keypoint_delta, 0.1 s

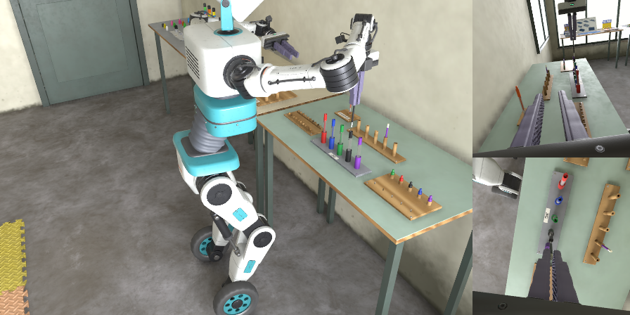R 377 637 1330, 1 100 0, 88 -1 48, 5. L 224 647 1840, 51 24 -83, -85 0 -52, 26. Base. Camera 890, -2 54 84, 100 4 0

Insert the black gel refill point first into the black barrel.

R500519500496500498504500502 L500500500 B500500500
